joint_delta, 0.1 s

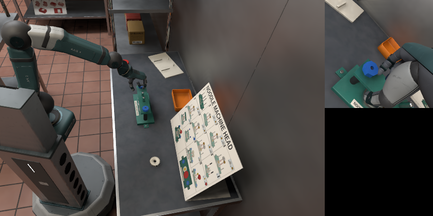R joints 62 0 122 21 0, 293 -410 104, 0 0 -100, 46 -89 0, 25, tips 15 19 124, 15 75 125, 6 44 74. Torso joints 505. Base. Camera -543 -612 883, 68 5 -73, 15 -99 7

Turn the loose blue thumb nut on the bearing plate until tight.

R502483517500497498t500500500i500496500m500500500 B500500500
